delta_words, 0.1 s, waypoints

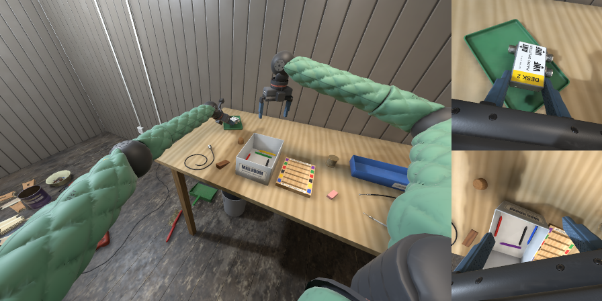R 218 313 688, 0 100 0, 99 0 14, 110. L 24 478 944, 52 64 56, 73 0 -68, 50. Camera 516, 0 60 80, 100 0 0

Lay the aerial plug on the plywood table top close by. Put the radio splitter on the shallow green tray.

R right 1 down 1 near 1 tipaway 0 L down 14 tipaway 0 close 10
